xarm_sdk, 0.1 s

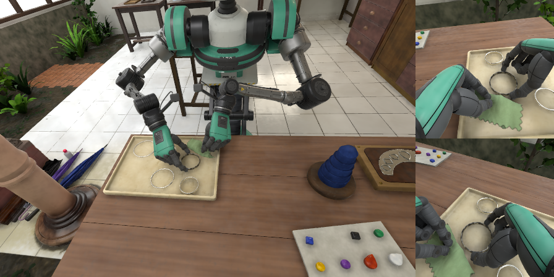R 562 -125 20, -5 49 -87, 100 10 0, 40, tips 16 9 124, 15 85 125, 6 44 68, -10 41 61, -22 41 55. L 517 -68 26, 14 -49 -86, -97 -26 0, 0, tips 14 -38 125, 17 -50 125, 6 -45 63, -10 -43 56, -22 -42 51. Base. Camera 951 39 515, -70 -14 -70, -11 99 -9
right.set_servo_cartesian([561.7, -125.1, 20.4, -180.0, -29.7, 95.7])
right.set_gripper_position(358)
right.move_thumb(15.6, 8.9, 124.2)
right.move_index(14.8, 84.8, 125.3)
right.move_middle(6.4, 43.9, 67.9)
right.move_ring(-9.6, 41.5, 60.6)
right.move_little(-21.7, 40.5, 55.2)
left.set_servo_cartesian([517.4, -68.2, 25.6, -179.8, -30.6, -75.0])
left.set_gripper_position(0)
left.move_thumb(14.0, -37.7, 124.9)
left.move_index(16.9, -50.3, 125.1)
left.move_middle(6.3, -44.9, 62.6)
left.move_ring(-10.0, -43.0, 55.8)
left.move_little(-21.8, -42.0, 50.7)
base.move(0.0, 0.0, 0.0)

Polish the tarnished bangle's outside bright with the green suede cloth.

right.set_servo_cartesian([561.8, -124.9, 19.6, -180.0, -29.7, 95.7])
right.set_gripper_position(228)
right.move_thumb(15.4, 13.7, 124.2)
right.move_index(15.0, 80.1, 125.3)
right.move_middle(6.4, 43.9, 68.7)
right.move_ring(-9.6, 41.5, 60.2)
right.move_little(-21.4, 40.6, 55.2)
left.set_servo_cartesian([517.2, -68.5, 25.1, -179.9, -30.5, -75.1])
left.move_thumb(16.2, -52.5, 119.9)
left.move_index(19.1, -36.6, 119.1)
left.move_middle(6.3, -44.4, 63.0)
left.move_ring(-10.1, -42.7, 55.8)
left.move_little(-21.3, -41.7, 50.9)
